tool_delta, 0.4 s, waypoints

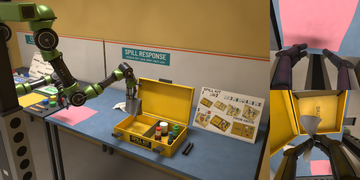R -29 670 1506, 0 100 0, -52 -1 -85, 0, tips 0 -11 144, 12 3 146, -12 3 146. L -554 809 1666, 0 100 0, 84 0 -54, 40, tips 0 29 145, 12 -28 146, -12 -28 147. Base. Camera 1736, 0 38 93, 100 1 0

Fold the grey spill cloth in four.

R553465512501501502500t500520490i500486493m500484492 L500500500500500500499t500500500i500499500m500499500 B500500500
